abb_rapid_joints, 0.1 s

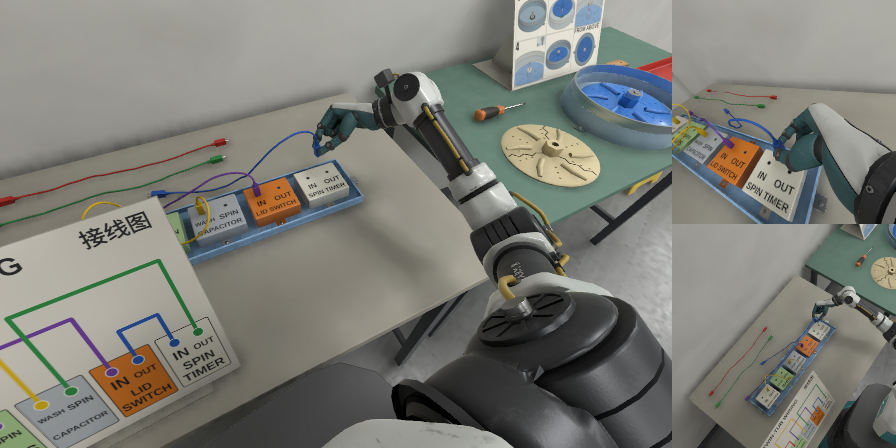R joints 27 48 89 89 -69 16, 551 -344 105, 1 76 -65, 100 1 2, 2, tips 16 35 124, 16 58 126, 6 45 63, -10 43 56, -22 42 51. Torso joints 315. Base. Camera 83 -49 557, 48 -36 -80, -56 -83 3
MoveAbsJ [26.9,47.5,88.9,88.6,-69.2,16.4], vmax, fine, tool0;
g_MoveTo 1.5;
Set_thumb [15.7,35.1,124.3];
Set_index [16.0,57.9,125.5];
Set_middle [6.5,45.3,63.1];
Set_ring [-9.9,43.2,56.0];
Set_little [-21.6,42.2,50.8];
Set_torso [314.8];
Set_base [0.0,0.0,0.0];

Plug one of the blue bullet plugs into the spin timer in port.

MoveAbsJ [25.3,46.4,88.2,90.8,-69.9,14.9], vmax, fine, tool0;
g_MoveTo 0.0;
Set_thumb [17.4,47.8,120.5];
Set_index [18.1,45.3,120.9];
Set_middle [6.4,45.3,62.9];
Set_ring [-10.0,43.3,55.7];
Set_little [-21.3,42.2,50.8];
Set_base [-0.1,-0.1,0.0];
